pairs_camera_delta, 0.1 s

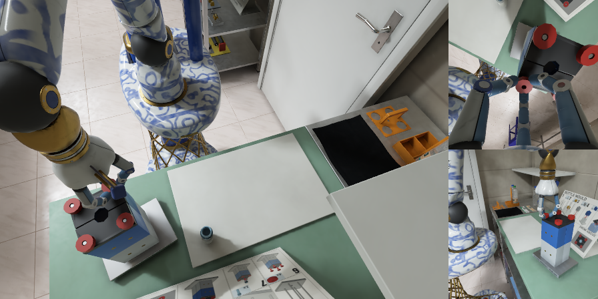R -228 71 474, -3 50 87, -93 31 -21, 21, tips 0 -18 145, 17 9 145, -15 10 146. Base. Camera 1535, 3 -50 -87

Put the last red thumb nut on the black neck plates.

position x=+0 y=+2 z=+1 rotation rx=-0.7 ry=+15.3 rz=+25.8 grip=-3 thumb thumb_x=-1 thumb_y=+26 thumb_z=-16 index index_x=-36 index_y=-14 index_z=-26 middle middle_x=+36 middle_y=-22 middle_z=-33 | base forward=+0 left=+0 turn_left=+0.0
